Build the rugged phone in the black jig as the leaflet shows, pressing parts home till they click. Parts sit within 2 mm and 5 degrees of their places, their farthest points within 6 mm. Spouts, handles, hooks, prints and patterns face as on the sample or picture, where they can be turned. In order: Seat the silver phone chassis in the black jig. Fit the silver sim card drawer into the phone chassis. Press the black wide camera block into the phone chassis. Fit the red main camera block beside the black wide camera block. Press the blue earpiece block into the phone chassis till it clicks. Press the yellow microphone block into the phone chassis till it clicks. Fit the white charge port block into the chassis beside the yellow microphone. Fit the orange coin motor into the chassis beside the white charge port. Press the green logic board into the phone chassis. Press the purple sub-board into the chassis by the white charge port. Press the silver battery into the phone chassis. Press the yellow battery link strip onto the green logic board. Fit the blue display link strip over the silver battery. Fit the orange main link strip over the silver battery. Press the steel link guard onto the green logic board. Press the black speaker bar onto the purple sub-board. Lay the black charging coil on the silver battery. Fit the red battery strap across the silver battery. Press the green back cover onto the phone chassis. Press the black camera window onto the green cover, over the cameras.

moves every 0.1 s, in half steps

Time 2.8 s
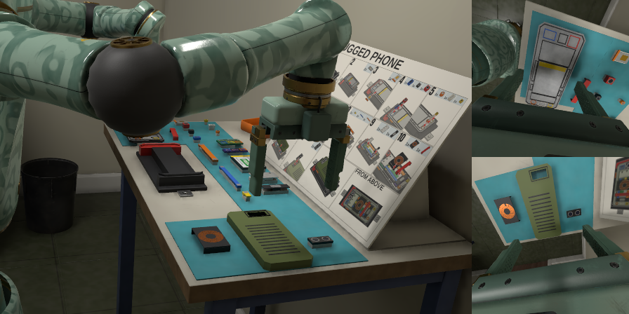C519 R527576437500600500594500535110e478532385 L455595563500600500593500537092e413548621

hold
R500498500
L498500499500500500500
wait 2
L500498500
hold
R498498499
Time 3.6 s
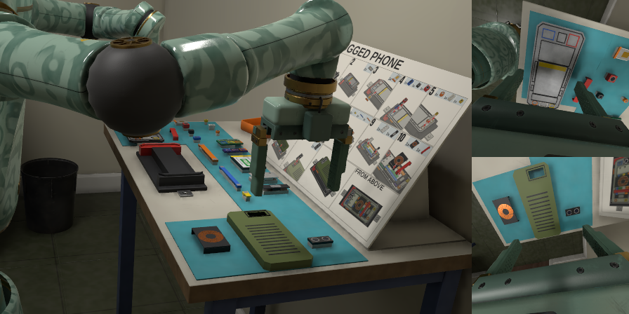C519 R527576437500600500594500535110e478532385 L455595563500600500594500535092e413548621

R498498499500502500500
hold
hold
L497510501
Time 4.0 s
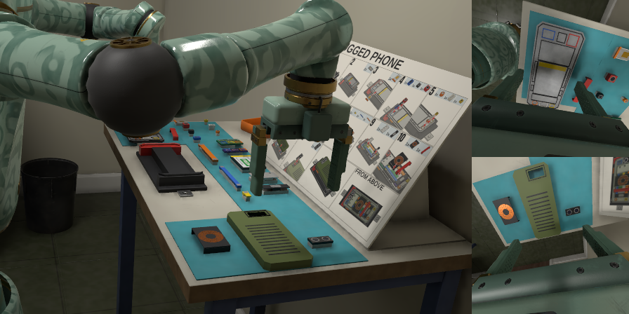C519 R527576437500600500594500534110e478532385 L455595563500600500594500535092e413548621

L497520501
L497522501
L500518500
L500512500
